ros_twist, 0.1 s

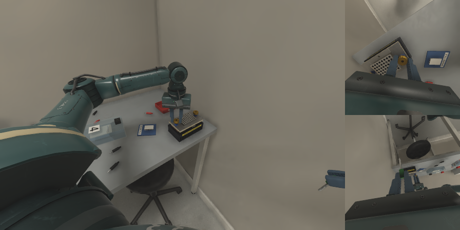R 409 -147 190, 21 67 -71, -95 32 2, 10. L 473 298 97, 1 0 -100, -46 89 -1, 25. Base. Head 36 37. Camera 100 51 457, 65 47 -60, 58 -81 0

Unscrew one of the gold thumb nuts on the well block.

right_twist: {linear: {x: 0.000, y: 0.000, z: 0.000}, angular: {x: 0.00, y: 0.00, z: 0.00}}
right_gripper: {position: 0.000}
left_twist: {linear: {x: -0.004, y: 0.003, z: 0.010}, angular: {x: 0.01, y: 0.08, z: 2.29}}
left_gripper: {position: 0.019}
cmd_vel: {linear: {x: 0.000, y: 0.000}, angular: {z: 0.00}}
head: {pan: 0.00, tilt: 0.00}
